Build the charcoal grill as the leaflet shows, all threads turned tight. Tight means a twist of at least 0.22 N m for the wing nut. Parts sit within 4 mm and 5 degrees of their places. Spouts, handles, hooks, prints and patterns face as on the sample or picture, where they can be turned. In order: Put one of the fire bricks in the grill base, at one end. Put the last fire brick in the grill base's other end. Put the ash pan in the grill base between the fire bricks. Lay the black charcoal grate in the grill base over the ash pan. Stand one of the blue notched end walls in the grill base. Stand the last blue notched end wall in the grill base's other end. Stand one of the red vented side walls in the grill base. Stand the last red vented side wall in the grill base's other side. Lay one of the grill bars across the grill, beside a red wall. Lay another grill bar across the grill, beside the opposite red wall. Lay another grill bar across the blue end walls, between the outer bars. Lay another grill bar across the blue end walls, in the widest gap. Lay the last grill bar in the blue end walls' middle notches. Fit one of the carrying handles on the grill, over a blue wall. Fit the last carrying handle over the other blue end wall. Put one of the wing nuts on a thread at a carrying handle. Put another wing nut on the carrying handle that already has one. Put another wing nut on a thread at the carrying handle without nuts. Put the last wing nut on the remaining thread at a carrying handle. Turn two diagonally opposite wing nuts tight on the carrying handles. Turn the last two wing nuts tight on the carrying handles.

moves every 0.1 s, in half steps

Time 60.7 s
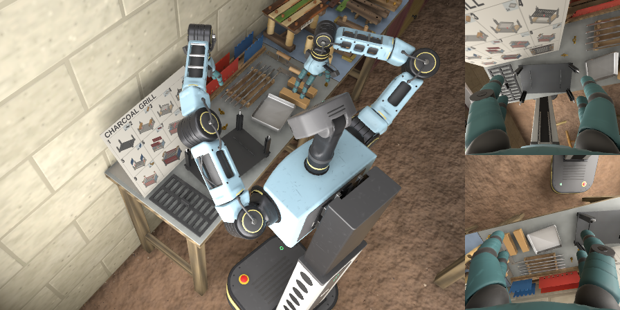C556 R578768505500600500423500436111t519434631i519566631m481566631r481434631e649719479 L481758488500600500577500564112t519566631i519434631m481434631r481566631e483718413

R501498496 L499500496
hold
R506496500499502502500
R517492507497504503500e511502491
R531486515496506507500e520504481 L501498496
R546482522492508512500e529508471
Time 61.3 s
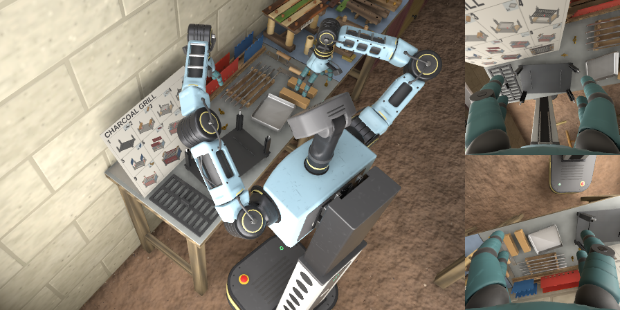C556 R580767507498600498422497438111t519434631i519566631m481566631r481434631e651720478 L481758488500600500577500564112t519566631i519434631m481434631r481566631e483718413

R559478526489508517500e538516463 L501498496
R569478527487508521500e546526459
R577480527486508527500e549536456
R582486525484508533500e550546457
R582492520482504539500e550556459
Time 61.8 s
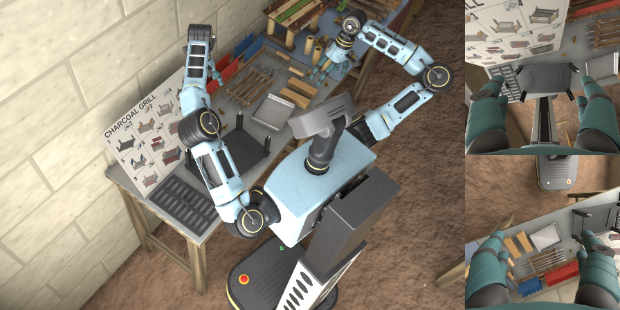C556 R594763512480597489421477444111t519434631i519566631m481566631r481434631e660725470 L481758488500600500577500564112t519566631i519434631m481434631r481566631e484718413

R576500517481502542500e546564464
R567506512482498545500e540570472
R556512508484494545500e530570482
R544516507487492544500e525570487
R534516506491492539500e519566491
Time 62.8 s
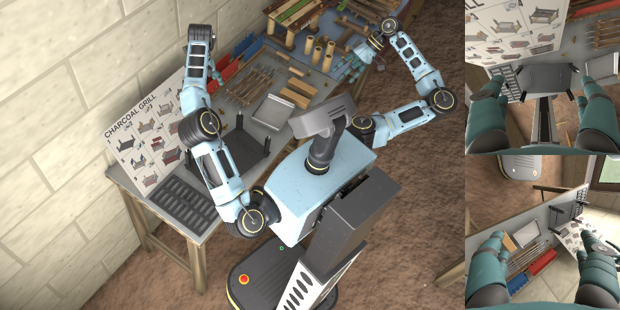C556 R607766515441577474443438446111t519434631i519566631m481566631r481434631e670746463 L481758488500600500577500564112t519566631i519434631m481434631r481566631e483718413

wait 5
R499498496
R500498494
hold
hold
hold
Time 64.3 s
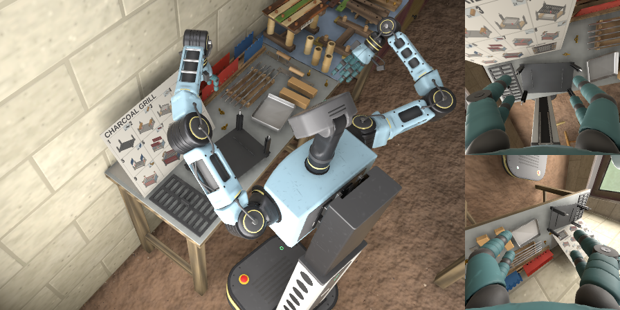C556 R606768516443578473451442435090t519447631i519554631m481554631r481446631e669747464 L478759482502600503576496565090t519553631i519447631m481447631r481554631e475715404

R477536522545442509500t500511500i500489500m500489500r500511500 L453508365517488484500t500489500i500511500m500511500r500489500
R476540524548438508500t500511500i500489500m500489500r500511500 L451510356520488483500t500498500i500504500m500504500r500496500e412504328
R476542524550436509500t500511500i500490500m500489500r500510500 L450510354518488482500t500487499i500521499m500521499r500478499
R476542526548434508500t500511500i500489500m500489500r500511500 L448510351518488482500t500497500i500504500m500504500r500496500
R476542526548432508500t500505500i500490500m500490500r500510500 L448510351518488482500t500495499i500507499m500507499r500493499
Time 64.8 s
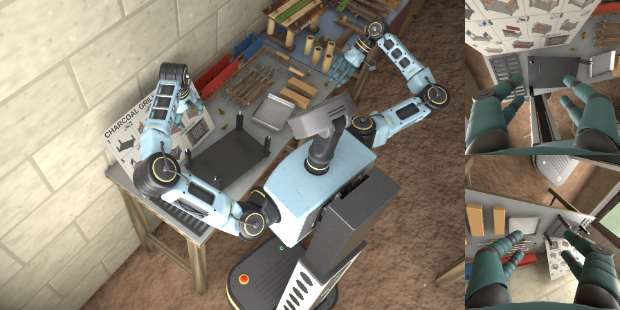C556 R602776521448582476486464408057t519465632i519538632m481538632r481462632e667749470 L469760456511598517569480569058t519538631i519464632m481464632r481536632e458716371

R476542526546432507500t500504500i500496500m500496500r500504500 L448512351518488480500t500503500i500495500m500495500r500505500
R476542524546432507500t500501499i500499499m500499499r500501499 L448512353516488480500
R476540524546432507500t500507499i500493499m500492499r500507499 L448512353516488480500i500496500m500496500r500504500
R478542525544430507500t500501500i500499500m500499500r500501500 L448512353516488482500
R477542527542428506500t500505499i500492499m500492499r500508499 L446512352516488482500
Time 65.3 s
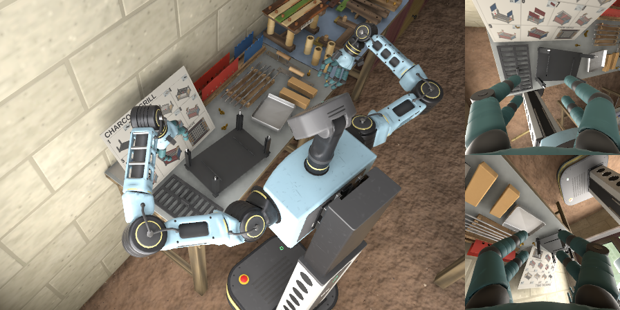C556 R597785527454586478532493405043t519471631i519531631m481530631r481469631e664750476 L459762429521593531560463571065t519541631i519459631m481459631r481540631e454734339

R477542527543428504500t500498500i500501500m500501500r500499500 L446514352516488482500
R476542526541428504500i500501500r500499500 L446514352515490479500
R476542526540428506500 L446514352515490479500
R477542527538428505500 L446514352515490479500
R477542527536426505500 L448514353515490479500
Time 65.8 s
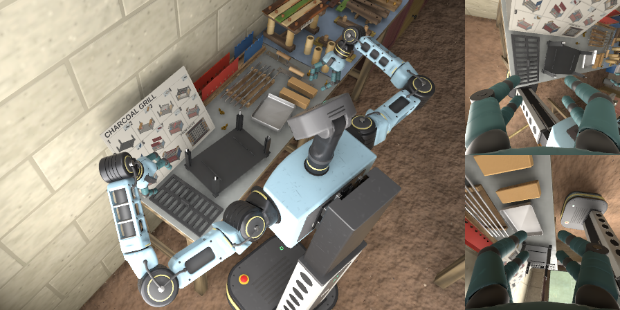C556 R593793532461590481572517433045t519469631i519531631m481530631r481469631e660751482 L449764402529585544549447570066t519541631i519459631m481459631r481541631e462758320

R477542527536426505500 L450514360513490479500
R477542527535426502500 L455512372512492481500e547540462
R476542526535424502500 L464510397508494486500e539514466
R476544526533424501500 L474506426505496489500e529498473
R477544527530424503500 L485502454e518492482
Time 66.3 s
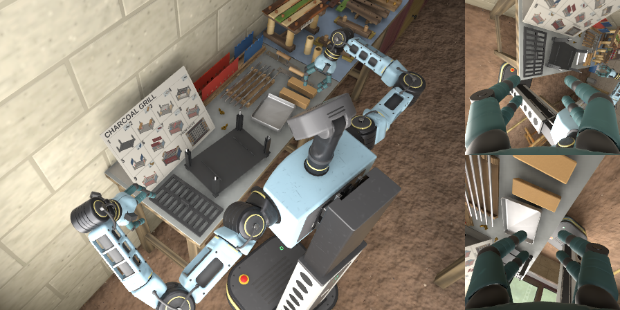C556 R588801538468593484594529481045t519469631i519531631m481530631r481469631e654754488 L441766379536577553538436567066t519541631i519459631m481459631r481541631e471767312

R477544527529422502500
R479542527529422502500
R477542527529422500500
R477542527527422500500
R477542527525422499500
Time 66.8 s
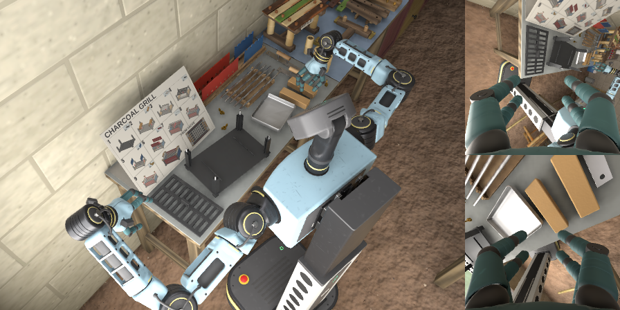C556 R584810543475596486589528535045t519469631i519531631m481530631r481469631e648757493 L440766377537577553537436567066t519541631i519459631m481459631r481541631e472766311

R477544527523422499500e463512527
R477546527523422499500e463510525
R481550523521428500500
R484554520517440499500
R490550514511458499500
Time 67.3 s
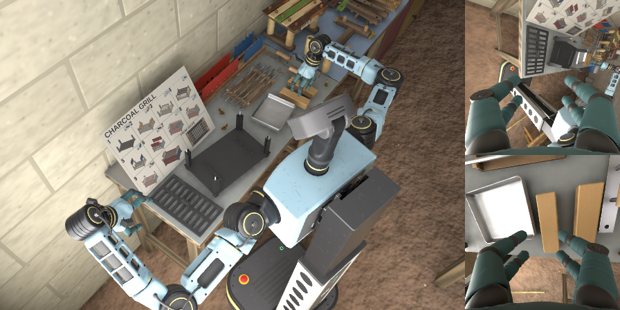C556 R579819548482598489561520577045t519469631i519531631m481530631r481469631e641759498 L440766377537577553537436567066t519541631i519459631m481459631r481541631e472767311

R494544507
R499528502
hold
hold
hold
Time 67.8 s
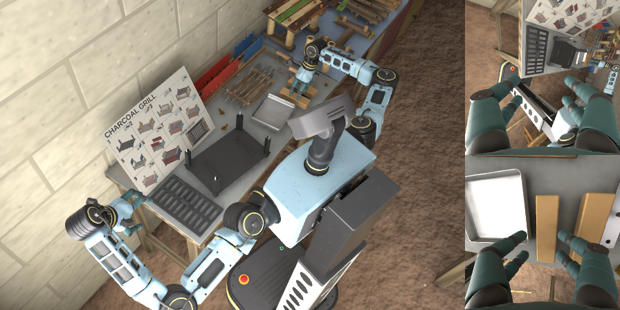C556 R579825549483598490553518583045t519469631i519531631m481530631r481469631e639761499 L440766376537577553537436567066t519541631i519459631m481459631r481541631e472767311

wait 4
R502500501 L503498497
hold
hold
hold
R502510501
R504520501502502501500
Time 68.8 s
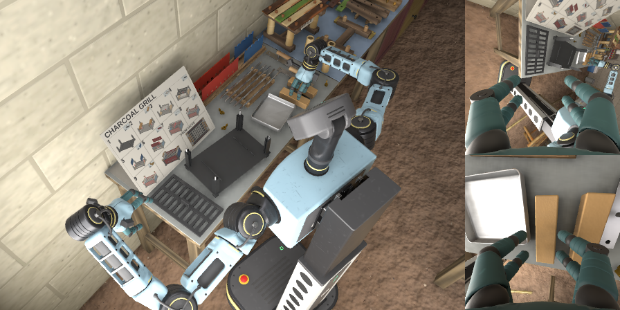C556 R579826550483598490553518583045t519469631i519531631m481530631r481469631e639761499 L440766376537577553537436567066t519541631i519459631m481459631r481541631e472767311

R504534501
R504540501
R502540499
R502534499
R502524499
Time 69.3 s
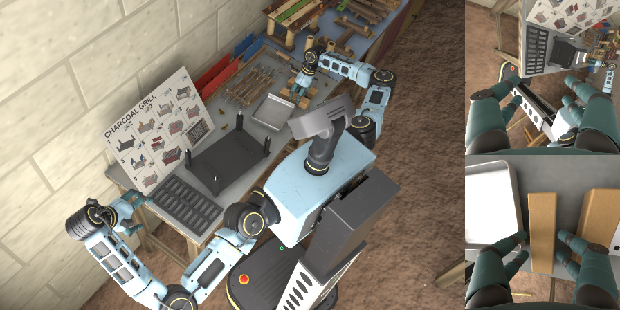C556 R579833550483598491554517582045t519469631i519531631m481530631r481469631e638763499 L440766376537577553537436567066t519541631i519459631m481459631r481541631e472767311

hold
hold
hold
hold
Rt500505500i500495500m500495500r500505500
hold
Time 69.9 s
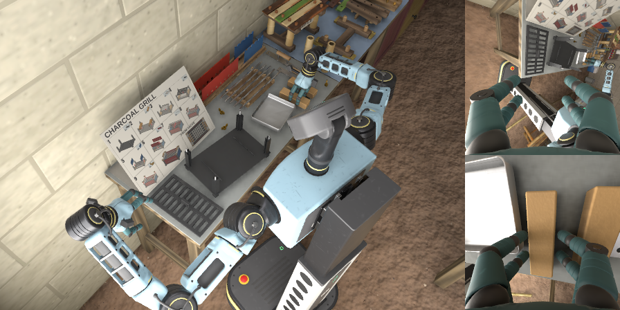C556 R579834550483598491554517582041t519471631i519529631m481529631r481471631e638763499 L440766376537577553537436567066t519541631i519459631m481459631r481541631e472767311

Rt500505500i500495500m500495500r500505500
Rt500499500i500495500m500495500r500499500
Rt500505499i500491498m500491498r500509498
Rt500518494i500473490m500473490r500528490
Rt500530488i500460479m500460479r500544478
Rt500533485i500456474m500456474r500546473
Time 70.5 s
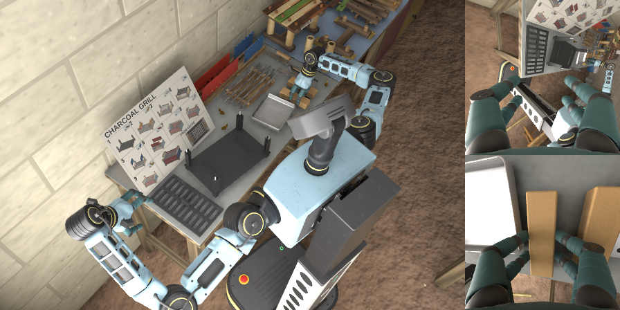C556 R579834550483598491554517582034t519474630i519525631m481525631r481474631e638763499 L440766376537577553537436567066t519541631i519459631m481459631r481541631e472767311

R502496499t500531486
R502486501m500456473r500544474
R502470499i500456473
R499446496t500530487m500455473
R493424488
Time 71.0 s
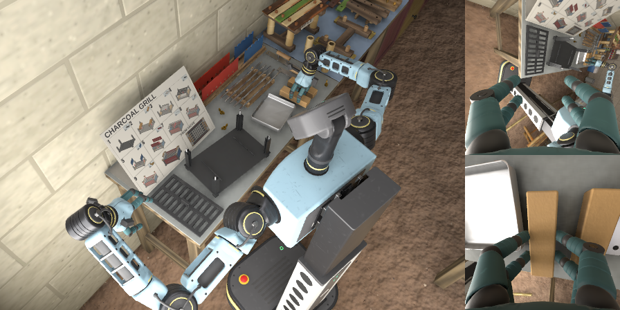C556 R579831550483598491554517583033t519475630i519525631m481525631r481475630e639762499 L440766377537577553537436567066t519541631i519459631m481459631r481541631e472767311

R473412465500504500500
R449412439500506500500
R432422413500510500500
R420432399500510500500
R412442390500510500500
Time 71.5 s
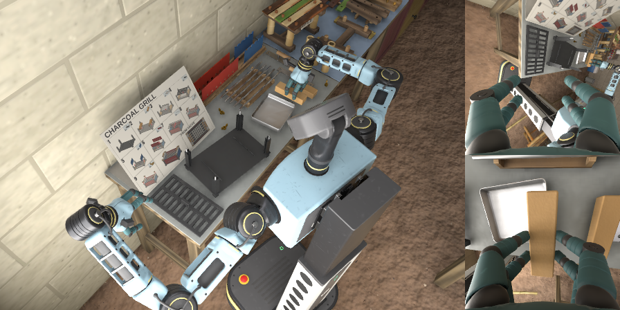C556 R570816539483598492557516580033t519475630i519525631m481525631r481475630e641759498 L440766376537577553537436567066t519541631i519459631m481459631r481541631e472767311

R408446387498510499500
R409448385498512501500e472490517
R409448385498512501500
R410448383499512502500
R410448383499510502500
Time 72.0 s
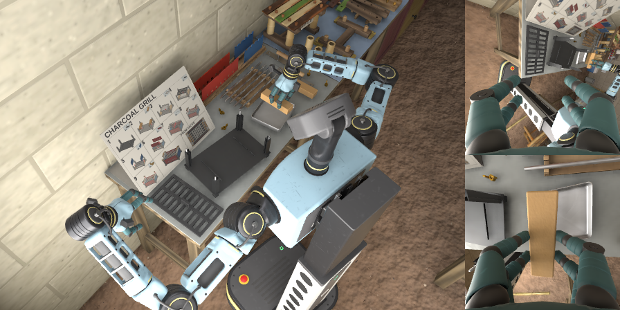C556 R553806518483598493563517576033t519475630i519525631m481525631r481475630e636757500 L440766376537577553537436567066t519541631i519459631m481459631r481541631e472767311

R409448385499510502500
R409448385499510502500
R409450385499512502500
R411460386499512502500e395484525
R418492396499510502500
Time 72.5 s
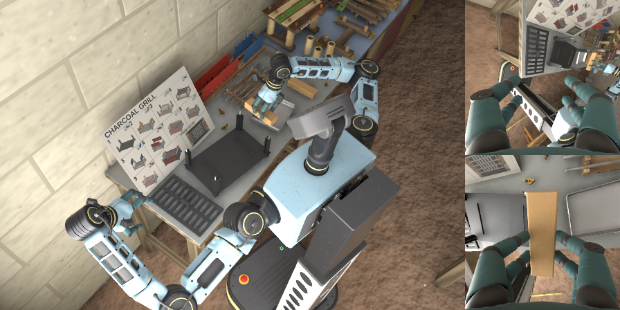C556 R535797496482598495569517571033t519475630i519525631m481525631r481475630e620756506 L440766376537577553537436567066t519541631i519459631m481459631r481541631e472767311

R431532410499508502500
R454578438
R475612463498504501500
R492622485
R500614494
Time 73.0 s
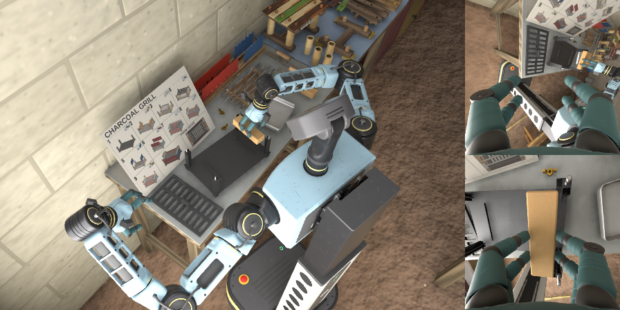C556 R525811484482598495572517568033t519475630i519525631m481525631r481475630e609761507 L440766376537577553537436567066t519541631i519459631m481459631r481541631e472767311

R502590499
R504564499
R504536499
hold
R504504501502500501500
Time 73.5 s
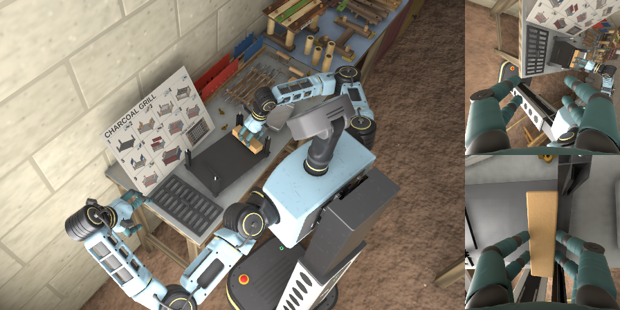C556 R525823484481598494572518567033t519475630i519525631m481525631r481475630e610766506 L440766376537577553537436567066t519541631i519459631m481459631r481541631e472767311

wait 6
R504498501
hold
hold
hold
R504500501502500499500
R508502502504500495500
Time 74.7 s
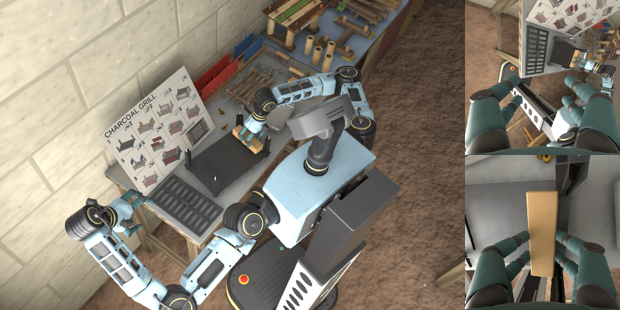C556 R525824484481598495572517568033t519475630i519525631m481525631r481475630e610766506 L440766376537577553537436567066t519541631i519459631m481459631r481541631e472767311

R507508504506500493500
R507512504
R505514504
R506516502502500499500
R504516501
